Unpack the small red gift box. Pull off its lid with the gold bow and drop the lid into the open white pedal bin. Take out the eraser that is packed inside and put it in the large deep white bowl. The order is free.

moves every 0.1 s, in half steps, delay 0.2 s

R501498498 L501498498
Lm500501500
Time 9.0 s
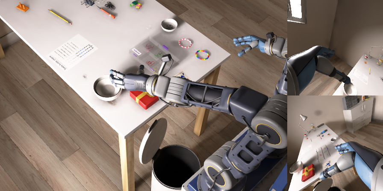C554 R600801533409540489499524597081t513490603i518589604m503590605r489590602e633707477 L493754461469544584595506532081t513510603i518411604m503411605r489410602e586701380

Li498500500m500516499r500509501
Li496500500m500537488r500536496
Li496500500m501548468r502554473
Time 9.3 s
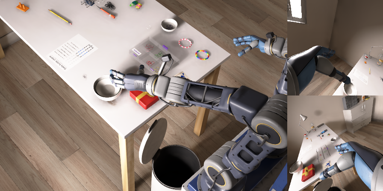C554 R600801533409540489499524597081t513490603i518589604m503590605r489590602e633707477 L493754461469544584595506532081t513510603i518411604m503411605r489410602e586701380

Li497500500m502537463r502546457
Lm502518471r502523461
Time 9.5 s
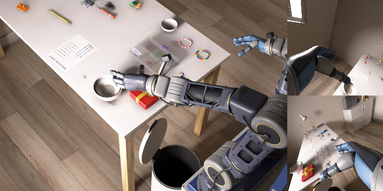C554 R600801533409540489499524597081t513490603i518589604m503590605r489590602e633707477 L493754461469544584595506532074t513510603i515411604m503436600r489432602e586701380

Lm501505487
Lm500502494r500501493
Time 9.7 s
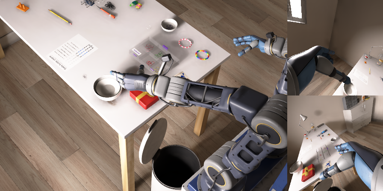C554 R600801533409540489499524597081t513490603i518589604m503590605r489590602e633707477 L493754461469544584595506532062t513510603i514411604m505461573r491466571e586701380

Lt500499500i500501500m500500496r500499495
L503512505498498499500t500489501i500511501
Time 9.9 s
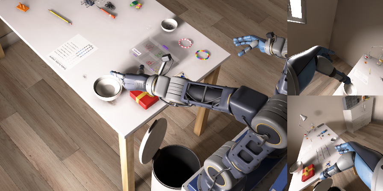C554 R600801533409540489499524597081t513490603i518589604m503590605r489590602e633707477 L493754461469544584595506532061t513510603i513411604m505464566r491467560e586701380

L507530519495496496500t500488501i500513501
L509550535492492493500t500485501i500514501
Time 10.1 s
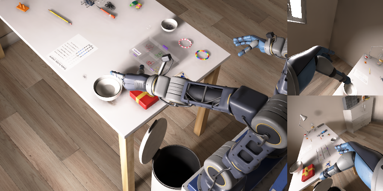C554 R600801533409540489499524597081t513490603i518589604m503590605r489590602e633707477 L493754462469544584595505532059t513510603i513412604m505464564r491467557e586701380

L510570549490490494500t500494501i500506501m500500499
L512580556488488492500t500483500i500516500m500500498r500500498
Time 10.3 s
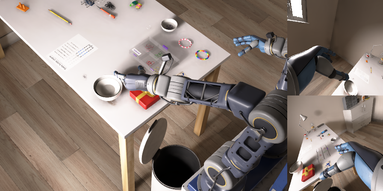C554 R600801533409540489499524597081t513490603i518589604m503590605r489590602e633707477 L493759465468547582594504534045t513501604i513422605m505463563r491466556e584701383

L514580560487488491500t500494500i500505500m500500499r500501500
L514580560488488489500t501484498i501515498m500500498r500500498
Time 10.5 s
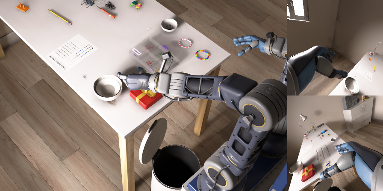C554 R600801533409540489499524597081t513490603i518589604m503590605r489590602e633707477 L494768470466551579593503538038t513496605i513427606m505463562r491466556e580700390

L514582557488488489500t500505500i500494500m500500501r500500501
L516582554487488491500i499493500
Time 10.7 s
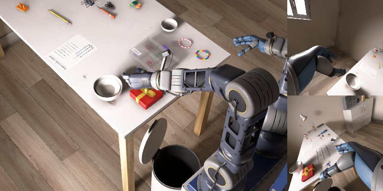C554 R600801533409540489499524597081t513490603i518589604m503590605r489590602e633707477 L496777477464556574591502542027t513488605i513434606m505463561r491466555e572699399

L519582554487488491500
L523582552485488490500
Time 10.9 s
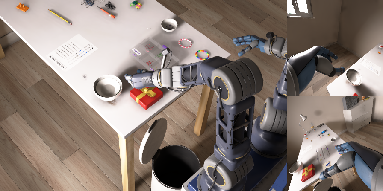C554 R600801533409540489499524597081t513490603i518589604m503590605r489590602e633707477 L497786484463561570589500546024t513486605i513435605m505463561r491466555e564701409

L524582548486488488500i500499500
L528584546488488489500
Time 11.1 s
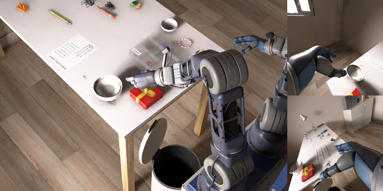C554 R600801533409540489499524597081t513490603i518589604m503590605r489590602e633707477 L499796490462566565586500550034t513492605i513429605m505463562r491466555e558704419

L530584545487488491500
L531584543487490491500
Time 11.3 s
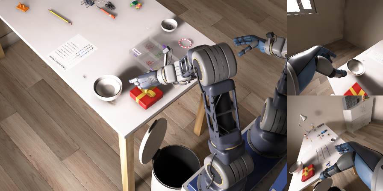C554 R600801533409540489499524597081t513490603i518589604m503590605r489590602e633707477 L502806495462571559584499555035t513493605i512428605m505463562r491466555e553708429

L534584543489490491500
L537582543489488491500
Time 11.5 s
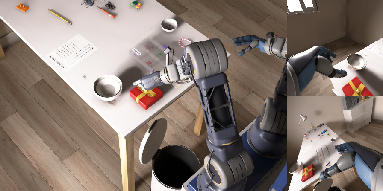C554 R601801533409540489499524597081t513490603i518589604m503590605r489590602e633707477 L505815500462576553581499558035t513493605i513428606m505463562r491466555e550714439

L537582543487488491500
L534570538487488491500
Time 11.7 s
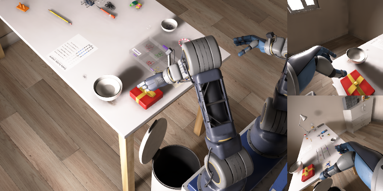C554 R600801533409540489499524597081t513490603i518589604m503590605r489590602e633707477 L509825505463579549579499562035t513493605i513428606m505463562r491466555e548721449

L526554531489490491500
L517532520494494495500
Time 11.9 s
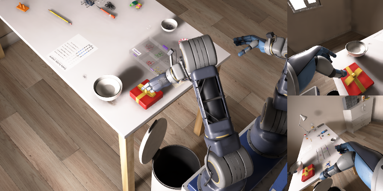C554 R601801533409540489499524597081t513490603i518589604m503590605r489590602e633707477 L513834509464583542575500566035t513493605i513428606m505463562r491466555e547729457

L508512507
L503500500
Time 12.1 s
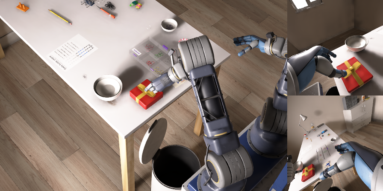C554 R600801533409540489499524597081t513490603i518589604m503590605r489590602e633707477 L516840512465586538573500568035t513493605i513428606m505463562r491466555e547735463

hold
hold
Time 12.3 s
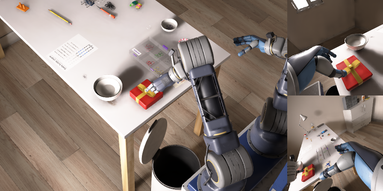C554 R601801533409540489499524597081t513490603i518589604m503590605r489590602e633707477 L516841513465586537573500569035t513493605i513428606m505463562r491466555e547737464

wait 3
L500496497
hold
hold
